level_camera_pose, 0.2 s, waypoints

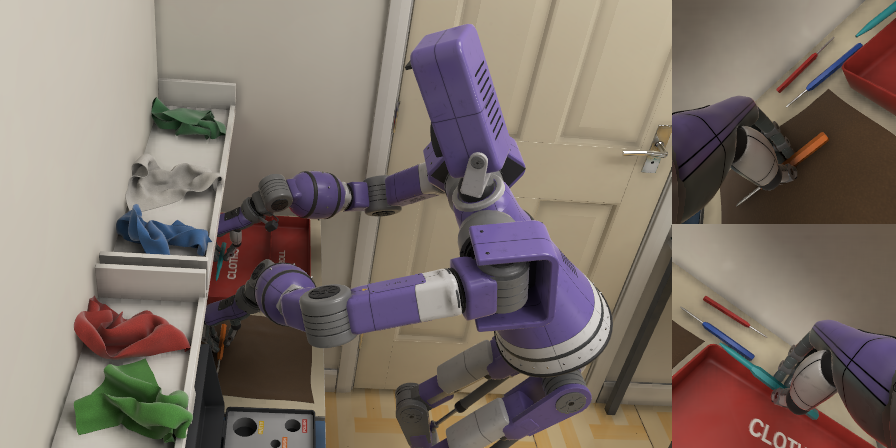R -167 1227 1503, -11 99 0, -99 -11 -5, 8, tips 15 34 124, 21 57 126, 4 56 125, -12 53 122. L -139 1283 1272, -1 100 -7, 100 1 -5, 8, tips 15 -33 124, 21 -56 126, 4 -56 126, -13 -51 122. Base. Camera 1305, 6 59 80, 100 -9 0
R458807626489599500401489495008t500500500i500500500m500500500r500500500 L465821568499600493600501495008t500500500i500500500m500500500r500500500 B500500500

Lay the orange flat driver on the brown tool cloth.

R459807625490599499401490494000t499513496i500492497m500498499r500498499 L465821568499600493600500495000t500487496i499507497m500502499r500501499
